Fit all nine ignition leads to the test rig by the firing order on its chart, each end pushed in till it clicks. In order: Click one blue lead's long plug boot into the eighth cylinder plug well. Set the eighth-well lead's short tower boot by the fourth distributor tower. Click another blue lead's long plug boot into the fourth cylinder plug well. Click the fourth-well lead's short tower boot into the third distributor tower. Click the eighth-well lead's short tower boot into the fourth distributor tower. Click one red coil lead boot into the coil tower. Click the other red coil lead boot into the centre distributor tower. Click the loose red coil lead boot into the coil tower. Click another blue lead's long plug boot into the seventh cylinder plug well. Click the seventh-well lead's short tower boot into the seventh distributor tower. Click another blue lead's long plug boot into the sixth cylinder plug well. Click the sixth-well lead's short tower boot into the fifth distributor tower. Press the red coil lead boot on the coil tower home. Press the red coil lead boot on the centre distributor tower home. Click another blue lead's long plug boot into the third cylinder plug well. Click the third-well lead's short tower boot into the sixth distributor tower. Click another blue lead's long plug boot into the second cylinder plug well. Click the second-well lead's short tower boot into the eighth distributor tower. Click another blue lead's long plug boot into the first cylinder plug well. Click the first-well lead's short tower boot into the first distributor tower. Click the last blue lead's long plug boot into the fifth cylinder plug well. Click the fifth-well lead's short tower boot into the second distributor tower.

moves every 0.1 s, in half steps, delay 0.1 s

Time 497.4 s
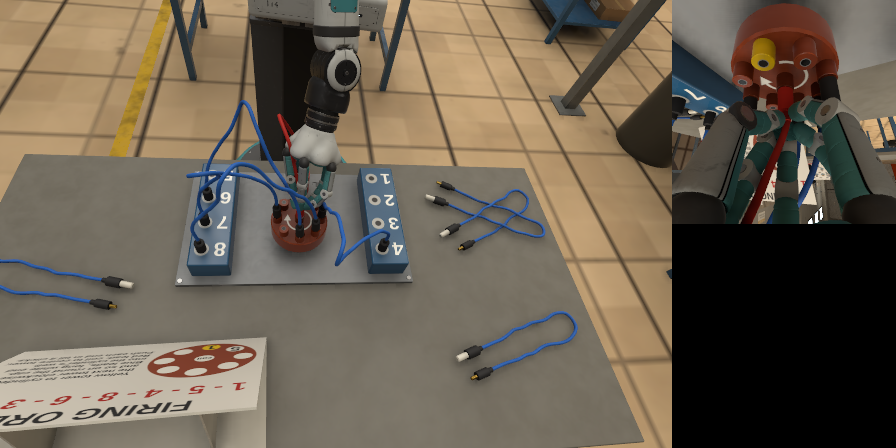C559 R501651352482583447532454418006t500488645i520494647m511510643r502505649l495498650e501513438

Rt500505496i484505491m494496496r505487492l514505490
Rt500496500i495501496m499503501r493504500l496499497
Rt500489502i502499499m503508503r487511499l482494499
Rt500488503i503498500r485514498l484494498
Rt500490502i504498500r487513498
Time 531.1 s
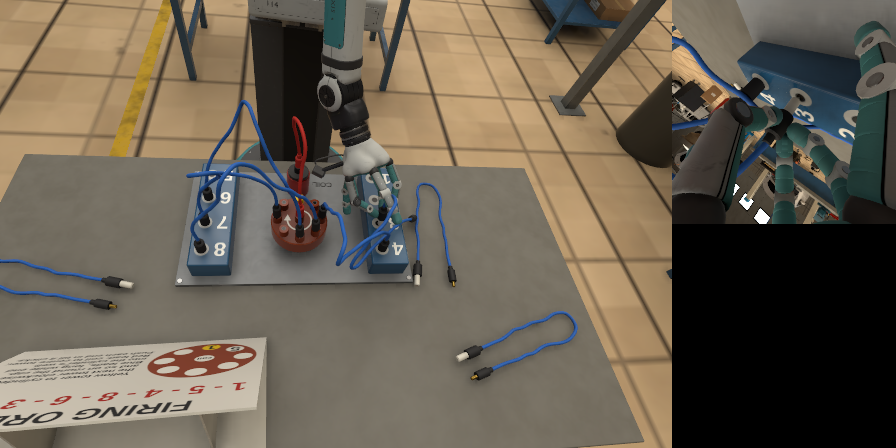C559 R544660358542571444581499559013t500484645i593470643m507509644r491514646l407470643e507521431

R501496502509500513500t500503499r503495498
R500496500509500513500
R500496500508500512500
R499496503505500506500
Rt500503498r503494497
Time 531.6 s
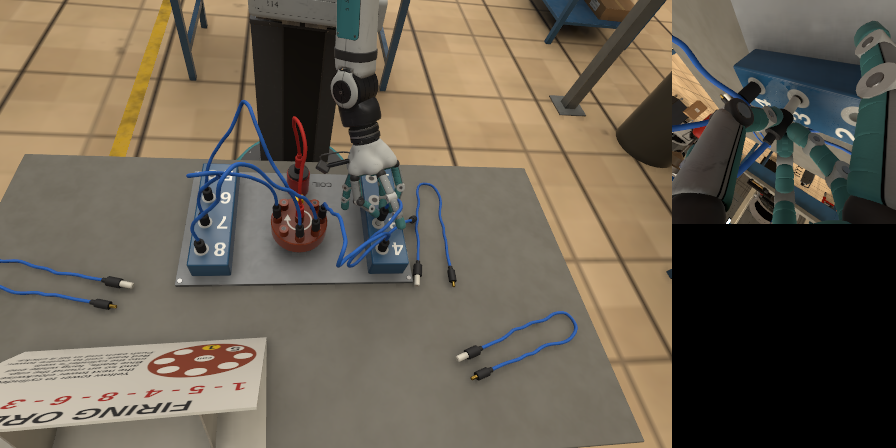C559 R544660358533580449581504559013t500484646i593470643m506509644r491514647l407470643e509519434

hold
R498498501
hold
hold
hold
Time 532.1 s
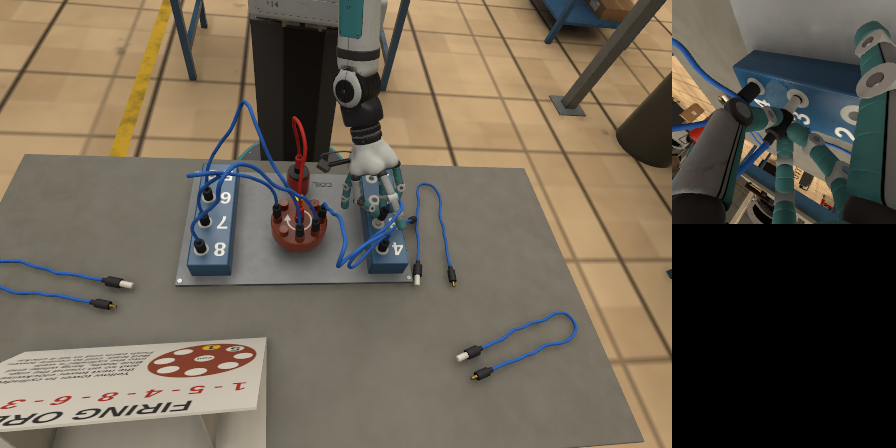C559 R544660358533580450581504559013t500484645i593470643m506509644r491514647l407470643e509519434

R499498503
R501498502
R501502502
R499504503
R497506504
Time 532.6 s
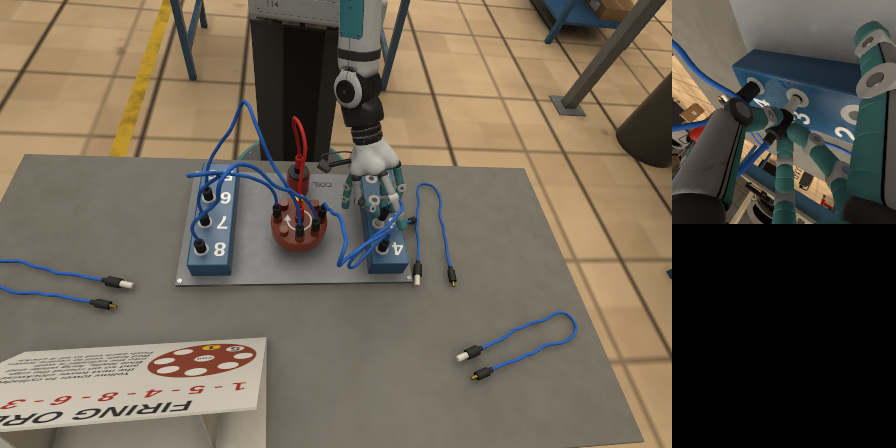C559 R545660358533580450581504559013t500484645i593470643m507509644r491514647l407470643e510519433

R498504501
R498504501
R498506501
hold
R497500504t500504499m499499500
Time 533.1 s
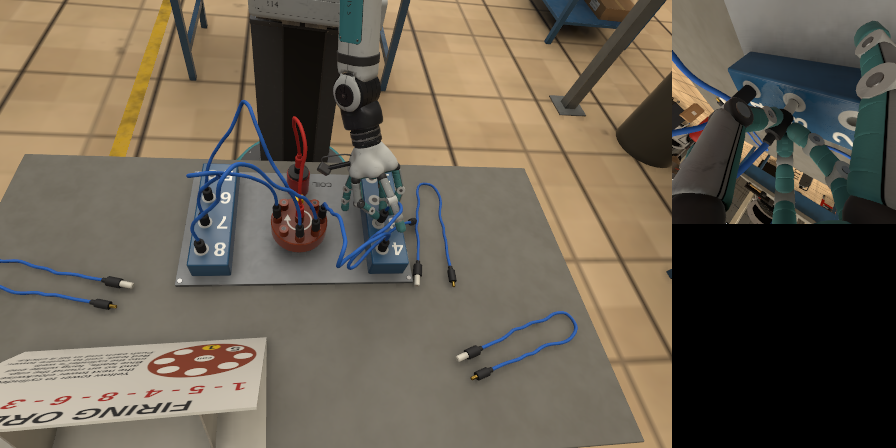C559 R545662358533580450581503559013t500485645i593470643m506509644r491514647l407470643e510520432

Rt500505498i499501501m499498499r504493496l502501501
Rt500506497i498501501m498497498r505492495
Rt500507496i497501501m498497498r505491495l503501501
Rt500508496m497496498r506490495
Rt500509496m497496498r506489494l502501501
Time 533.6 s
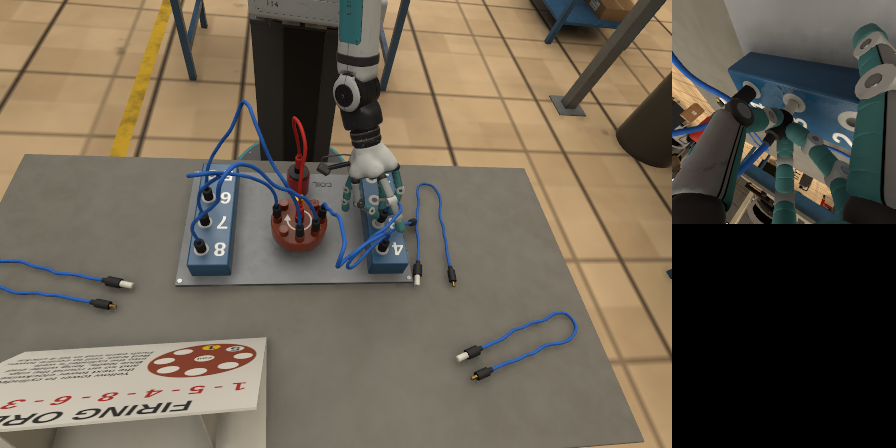C559 R545662358533580450581504559011t500485645i590471644m506508643r491514647l409470644e510520432

Ri499500501
Rt500509495m497496497
Rr507489493
hold
hold
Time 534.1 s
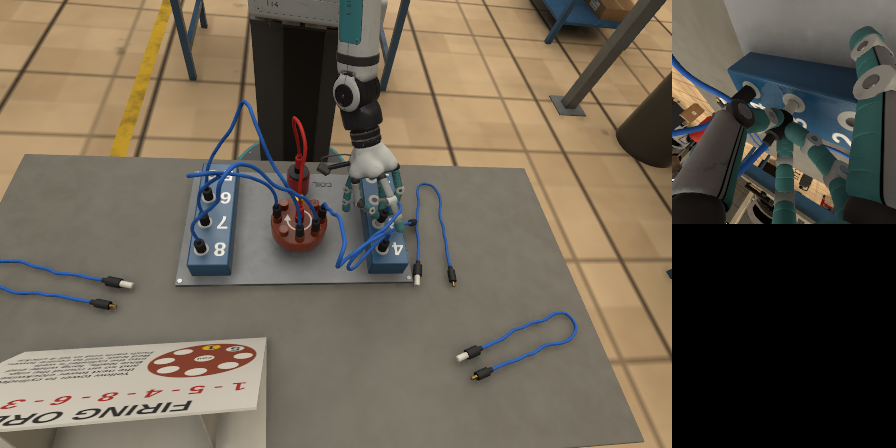C559 R545662358533580450581504559010t500486645i589471645m505507644r492514647l410471645e510520432

hold
hold
hold
hold
hold
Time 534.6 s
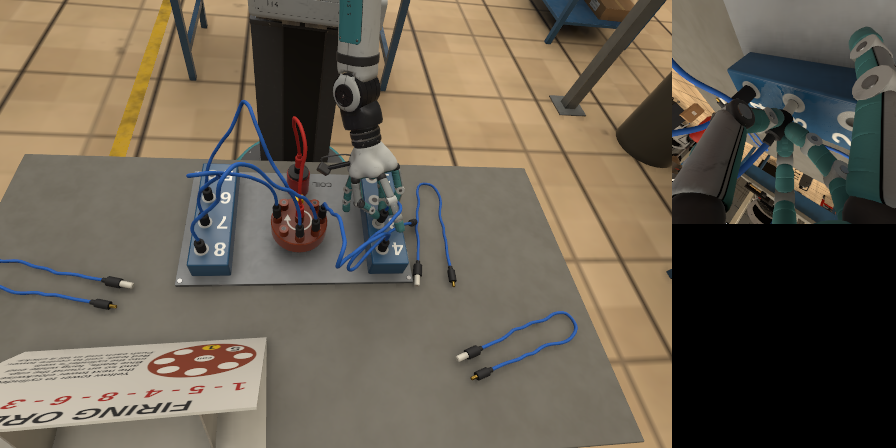C559 R545662358533580450581504559010t500486645i589471645m505507644r492514647l411471645e510520432

hold
hold
hold
hold
hold
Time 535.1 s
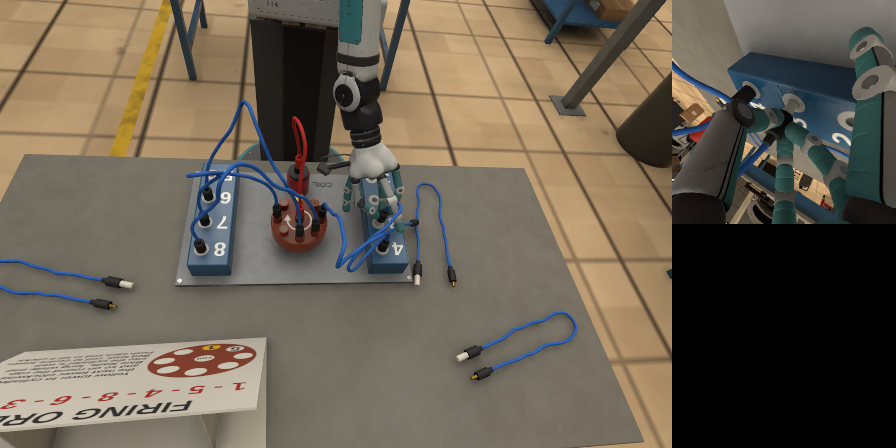C559 R545662358533580450581504559010t500486645i589471645m505507644r492514647l411471645e510520432

hold
hold
hold
hold
hold
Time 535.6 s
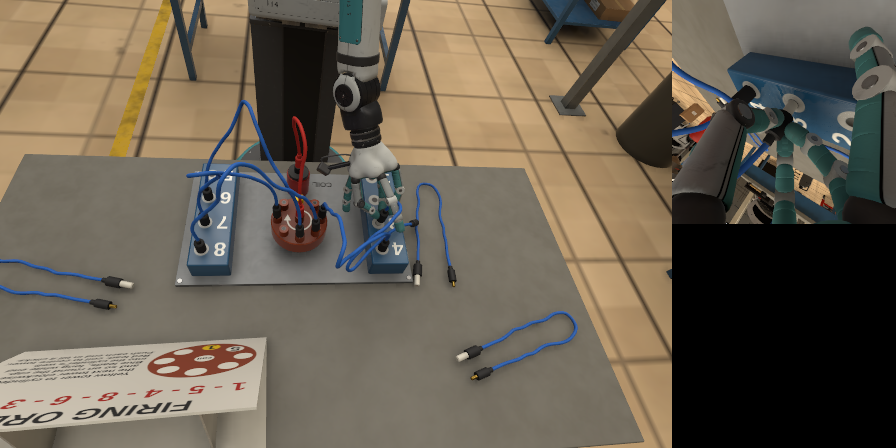C559 R545662358533580450581504559010t500486645i589471645m505507644r492514647l411471645e510520432

hold
hold
hold
hold
hold
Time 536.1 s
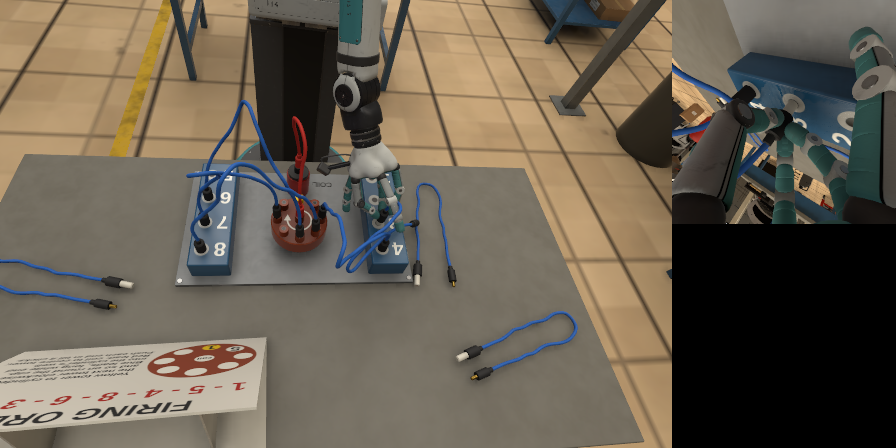C559 R545662358533580450581504559010t500486645i589471645m505507644r492514647l411471645e510520432

hold
hold
hold
hold
hold
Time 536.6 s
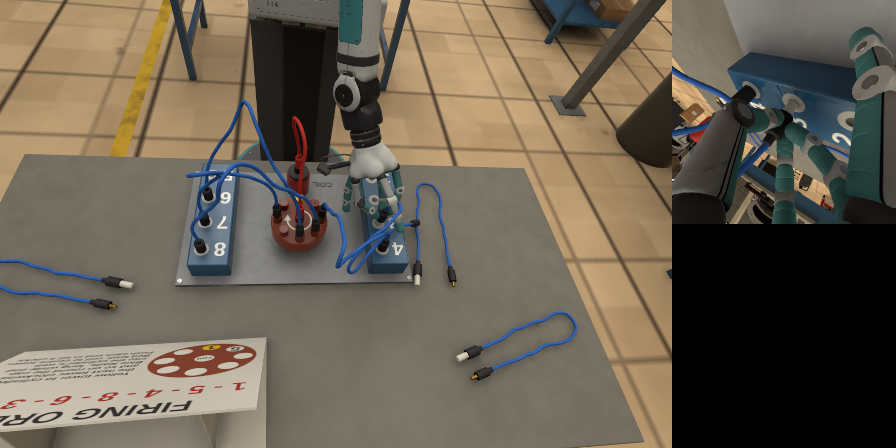C559 R545662358533580450581504559010t500486645i589471645m505507644r492514647l411471645e510520432

hold
hold
hold
hold
hold
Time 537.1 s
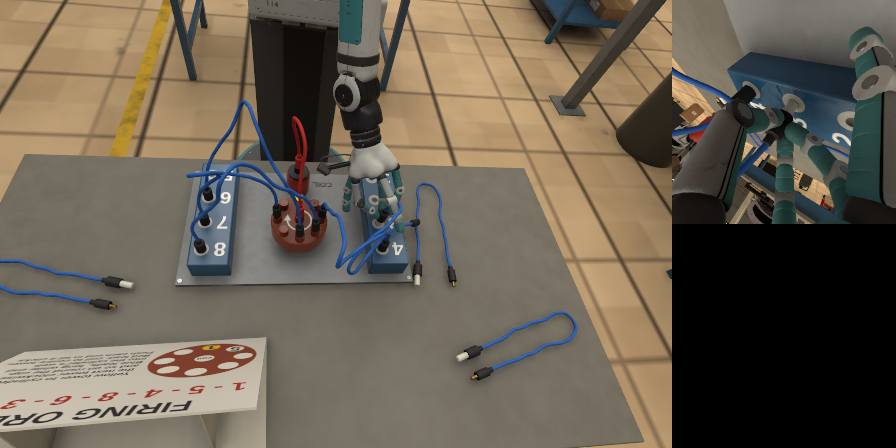C559 R545662358533580450581504559010t500486645i589471645m505507644r492514647l411471645e510520432

hold
hold
hold
hold
hold
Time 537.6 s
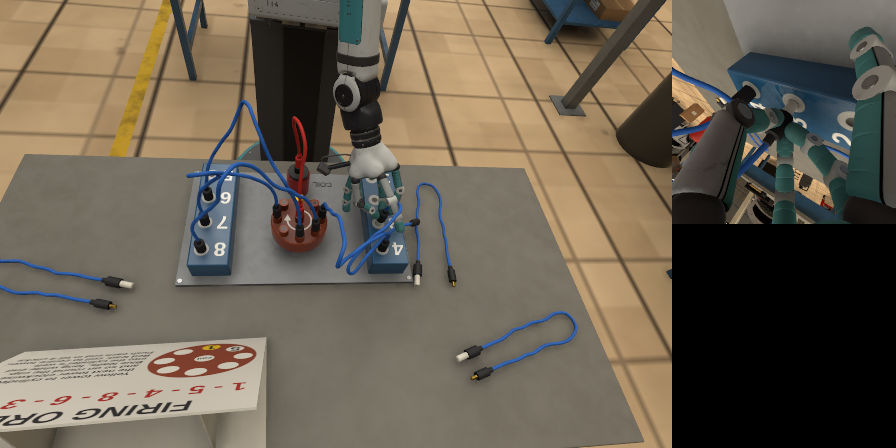C559 R545662358533580450581504559010t500486645i589471645m505507644r492514647l411471645e510520432

hold
hold
hold
R496500502
R495502503
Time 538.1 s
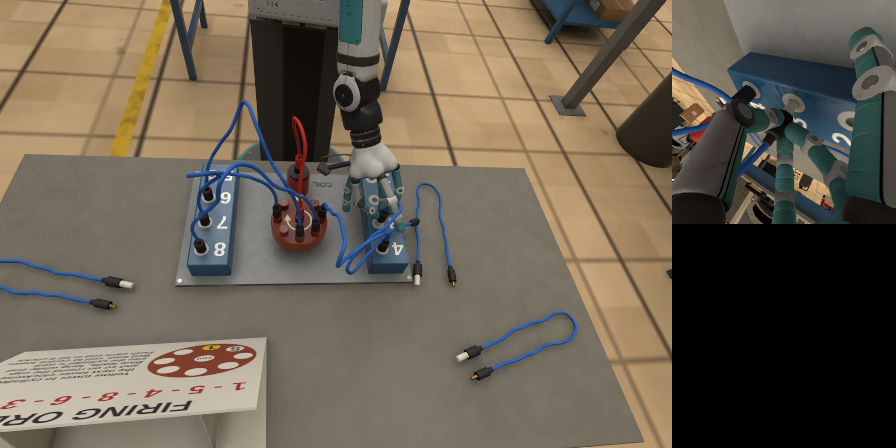C559 R545662358533580450581504559010t500486645i589471645m505507644r492514647l411471645e510520432

R495504503
R496504502
R496506502
R496508502
hold
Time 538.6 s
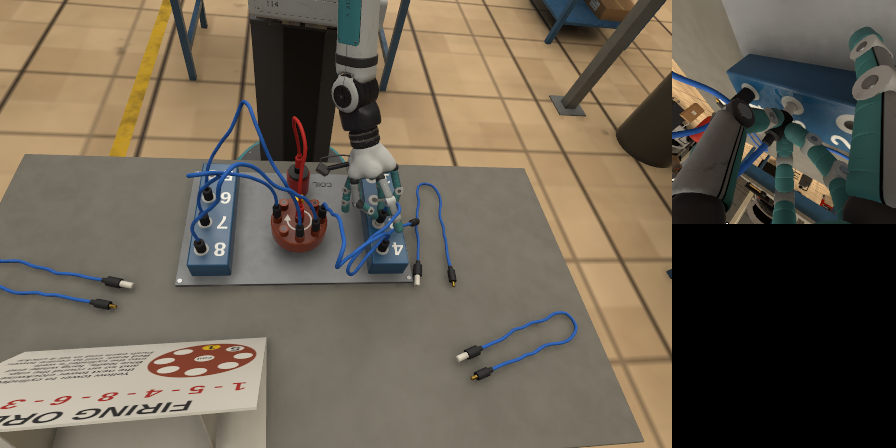C559 R544663358533580450581503559010t500486645i589471645m505507643r491513647l411471645e510521431

hold
hold
hold
hold
hold
